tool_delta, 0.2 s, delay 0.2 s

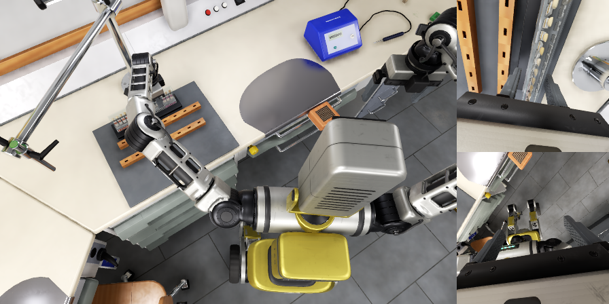R 399 606 416, 0 100 0, 100 0 -3, 110. L -272 950 637, 0 100 1, -53 0 85, 44. Base. Camera 1033, 0 92 40, 100 0 0

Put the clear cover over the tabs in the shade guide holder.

L500492444501501500500
